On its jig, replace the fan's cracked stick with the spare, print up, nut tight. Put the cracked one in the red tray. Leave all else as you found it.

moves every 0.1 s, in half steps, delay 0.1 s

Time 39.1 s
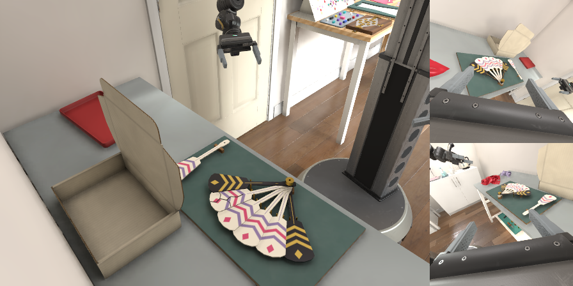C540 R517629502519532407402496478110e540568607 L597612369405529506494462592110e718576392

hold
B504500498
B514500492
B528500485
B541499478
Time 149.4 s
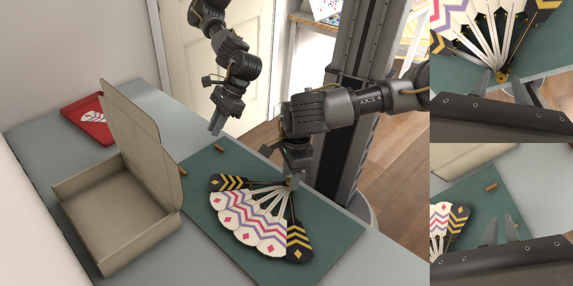C540 R490653440455586478456500590016e488593524 L543665402499600500483500599045e601586385

L511426495497500506500e495442432
L527426491493500513500e515436416
L545434485488500523500e545446415
L556442482483500532500e568456420
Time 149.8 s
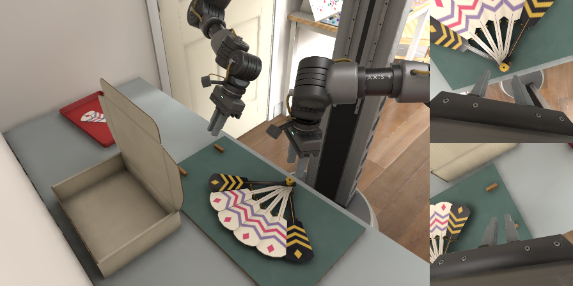C540 R490653440455586478456500590016e488593524 L547651400489599494483504598045e604575371

L562444481482500536500e577458427
L559446484484500534500e567456436
L553452486487500530500e561462449
L537464490490500521500e546474465
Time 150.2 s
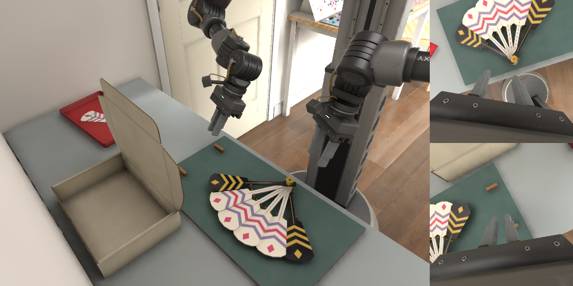C540 R491653440455586478456500590016e488593524 L558640396467593483481511598045e618567358

L520482496495500511500e526488483
Le507494493
L500500500
hold
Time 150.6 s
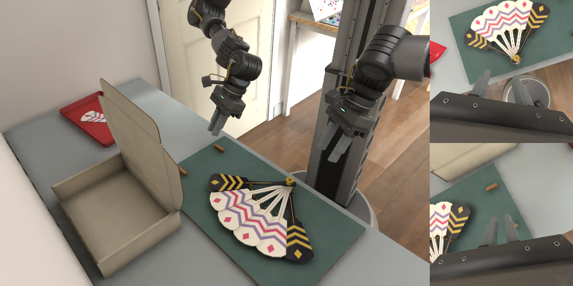C540 R490653440455586478456500590016e488593524 L561638396462591481481512597045e621565356

hold
hold
hold
hold
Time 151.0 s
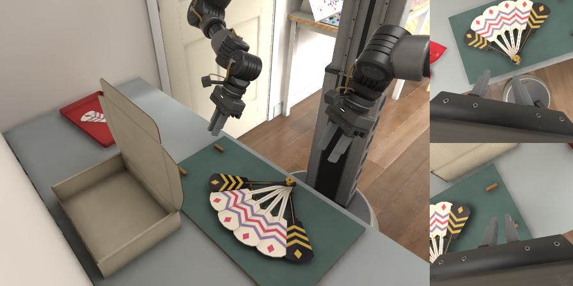C540 R490653440455586478456500590016e488593524 L561638396462591481481512597045e620565356

hold
hold
hold
hold
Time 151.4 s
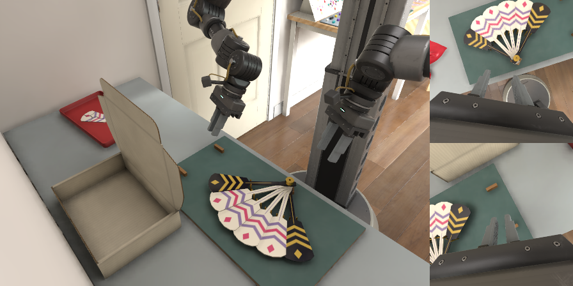C540 R490653440455586478456500590016e488593524 L561638396462591481481512597045e620565356

done
